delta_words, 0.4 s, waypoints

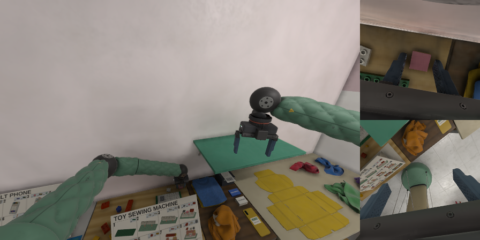R 288 293 408, 0 100 0, 99 0 -17, 110. L 3 858 726, -4 98 20, 98 0 19, 47. Base. Camera 873, 0 36 93, 100 0 0

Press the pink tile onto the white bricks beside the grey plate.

R right 0 L near 1 tipaway 0 close 30 B500500500
